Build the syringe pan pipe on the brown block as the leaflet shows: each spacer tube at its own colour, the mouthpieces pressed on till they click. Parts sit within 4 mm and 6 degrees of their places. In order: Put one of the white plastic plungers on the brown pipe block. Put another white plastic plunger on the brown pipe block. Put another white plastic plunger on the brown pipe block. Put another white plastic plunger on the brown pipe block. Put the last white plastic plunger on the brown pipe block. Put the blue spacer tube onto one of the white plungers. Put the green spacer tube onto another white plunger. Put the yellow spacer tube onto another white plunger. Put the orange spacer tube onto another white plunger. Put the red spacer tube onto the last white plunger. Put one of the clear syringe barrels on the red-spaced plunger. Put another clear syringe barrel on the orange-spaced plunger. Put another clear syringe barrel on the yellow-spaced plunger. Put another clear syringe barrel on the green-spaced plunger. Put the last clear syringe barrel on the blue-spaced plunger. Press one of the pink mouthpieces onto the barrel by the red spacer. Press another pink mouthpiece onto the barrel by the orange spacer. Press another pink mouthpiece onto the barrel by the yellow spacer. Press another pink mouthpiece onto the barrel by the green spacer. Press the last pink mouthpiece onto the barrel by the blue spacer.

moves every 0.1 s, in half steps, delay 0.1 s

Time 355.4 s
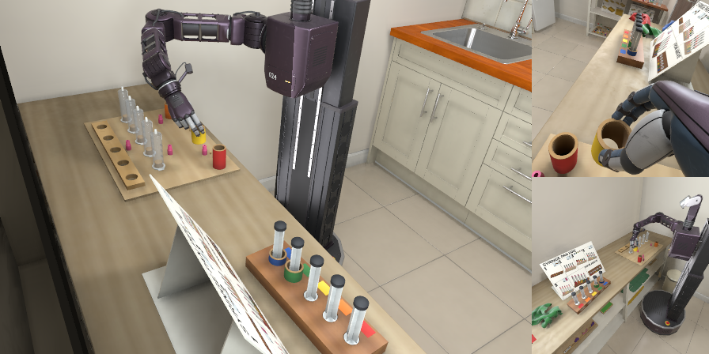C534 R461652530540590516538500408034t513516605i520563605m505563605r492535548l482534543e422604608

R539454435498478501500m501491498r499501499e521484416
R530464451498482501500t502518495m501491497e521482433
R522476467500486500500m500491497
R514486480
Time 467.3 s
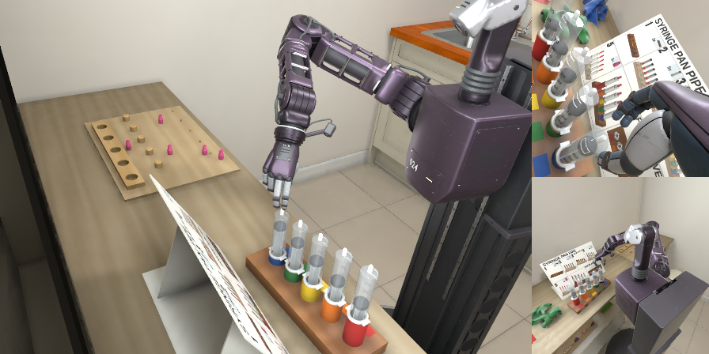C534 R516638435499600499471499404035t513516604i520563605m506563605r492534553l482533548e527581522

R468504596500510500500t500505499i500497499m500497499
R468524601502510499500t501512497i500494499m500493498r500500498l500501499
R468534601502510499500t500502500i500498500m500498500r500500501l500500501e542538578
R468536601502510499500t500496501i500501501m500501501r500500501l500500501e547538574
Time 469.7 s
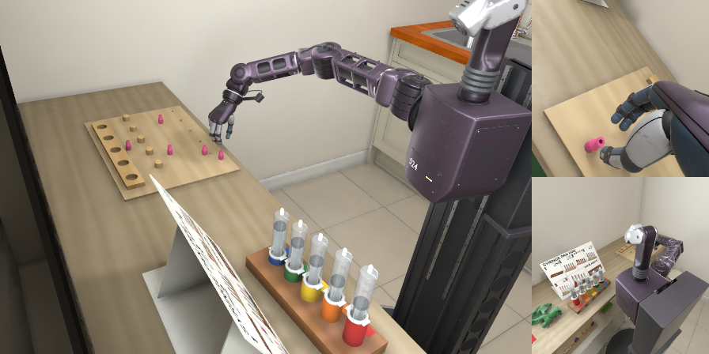C534 R477672551499600500437499422027t513520604i520560605m505559605r492534555l482533550e552608560

hold
hold
R501512496500502500500t500503500i500499500m500498500
R499526492t500508499i500497500m500496499r500500499l500500499
R497540491t500502500i500499500m500498500r500499500l501500500
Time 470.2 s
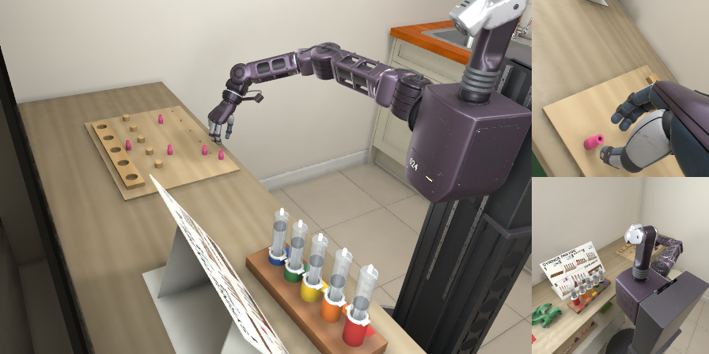C534 R476673551499600500437499422027t513520604i520560605m505559605r492534555l482533550e551609560

R497546491t500498500i500499500r500500501l501500500
R500544494m500501500r500500501e488530489
R501538497t500503500i500496500m500495500e490530491
R504526499t500504500e492522494
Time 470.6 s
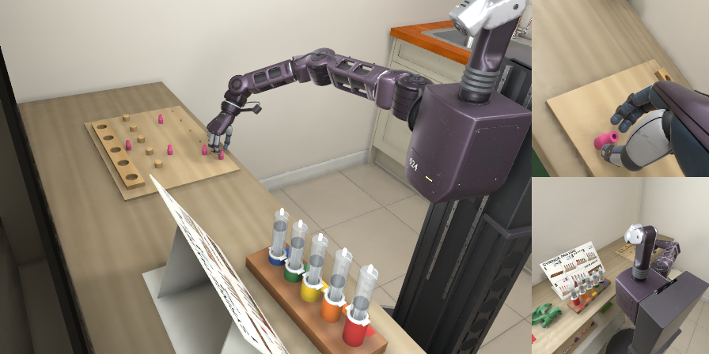C534 R475682550500600500437499422023t513522604i520558605m505557605r492534556l483533550e548613557

R501514497i500496500m500495500e496512495
R501504497t500503500i500496500m500495500e499508498
Rt500503500i500496500m500495500
Rt500499500i500495500m500499500
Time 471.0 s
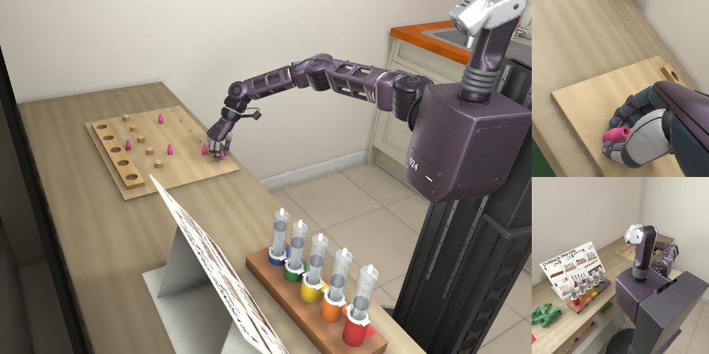C534 R475686550499600500437499423014t513525604i520553605m505551605r492534556l483533550e548616556

Ri500495500
Ri500495500m500501499
Rt500502500i500499500m500499500
Rt500508498i499498499m500496499r500500499l500500499
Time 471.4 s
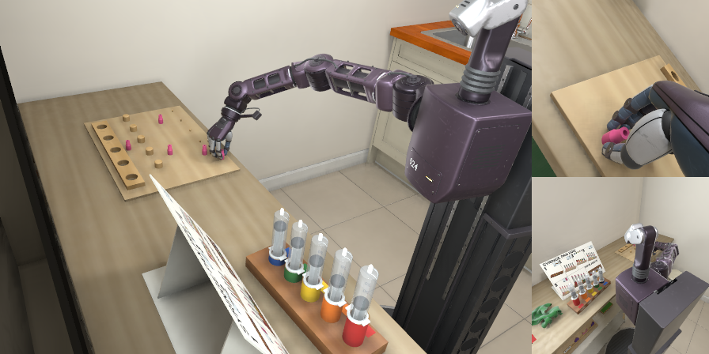C534 R476686550499600500437499423013t513524604i520548606m505550605r492534556l483533550e548616557

Rt501510497i499498498m500495498r500500497l500500498
Rt501508498m500496498
Rt501508498i499496498r500500497l500500498
Rt500509497i499495498m500495498l500500498
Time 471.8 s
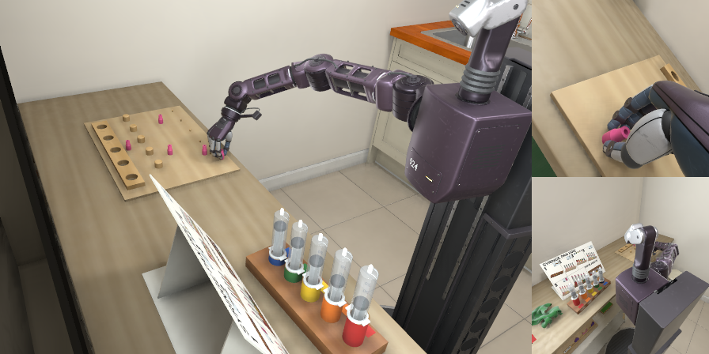C534 R476686550499600500437499423010t513526604i520549605m505549605r492534553l482533548e548616557

Rr500500498
R501496497t500509498r500500498l501500498
R501482497r500500498
R502464495
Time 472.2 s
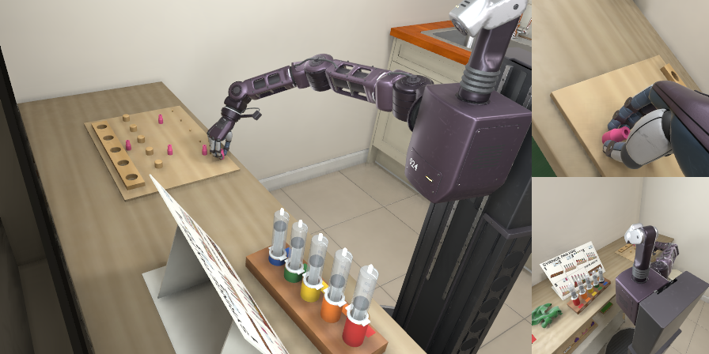C534 R475686550499600500437499422010t513526604i519548605m506549605r492533551l483533546e548615557

R509442484500498500500i500496499r500501498l500500498
R517430469500496500500
R529434443500494500500
R537448419500492500500t500511497i499495499r500501499l500501499
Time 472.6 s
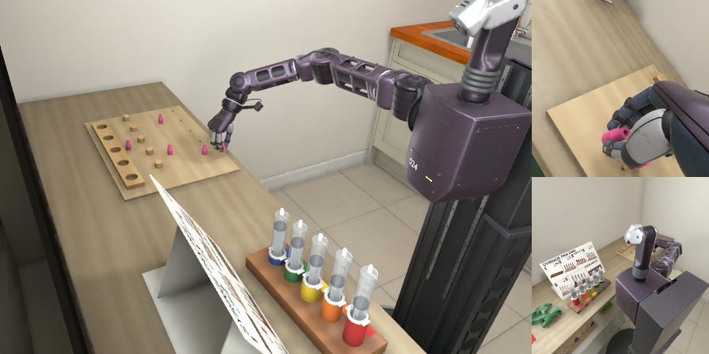C534 R477674546499600500438499421010t513526604i520548605m506549605r492534549l482533544e555610562

R545460404500490500500t501512496i498494498m499494497
R545468399499490498500t501514496m499493497
R546470397499490498500r499501499l500501500
R545472399500492500500
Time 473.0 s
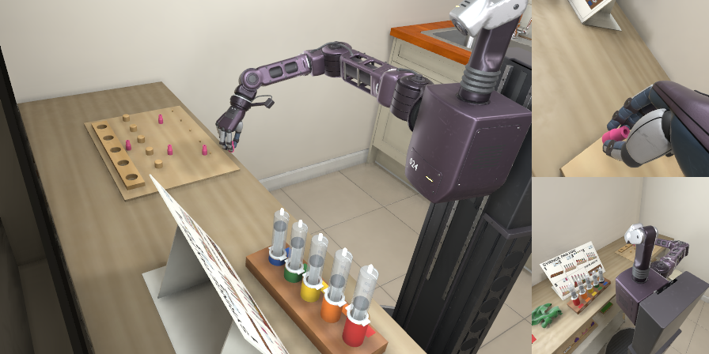C534 R485667529499600500443500418009t513527604i520548605m505549605r492535548l482534543e560608565

R545472399500492500500i499493497
R547472399499490498500
R545472399497490499500
R545474399497492499500
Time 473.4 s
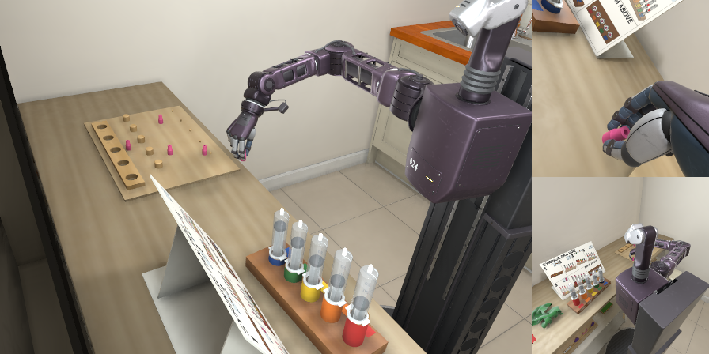C534 R496660505499600501449500414009t513527604i520548605m505549605r491536547l482535543e559607564

R545472399499492498500
R547472399499490498500
R546472397500490500500
R546472397500492500500e450464460
